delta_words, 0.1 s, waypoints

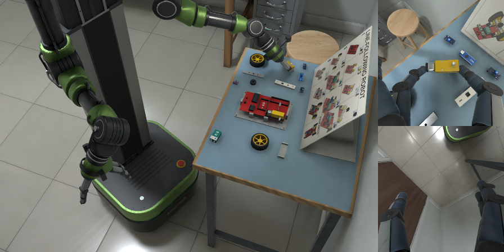R -303 1078 596, 0 100 0, 82 0 58, 126, tips 0 -75 146, 12 74 147, -12 74 147. L 342 1210 1225, 55 79 26, 37 5 -93, 92, tips 0 41 145, 12 -101 129, -12 -35 151. Base. Camera 2059, -4 80 60, 100 5 0

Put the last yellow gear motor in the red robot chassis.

R near 1 tipaway 0t500500500i500500500m500500500 L left 11 up 29 near 41 tipnear 14 ccw 7 tipleft 14 close 14t500492499i500499499m500516499 B500500500
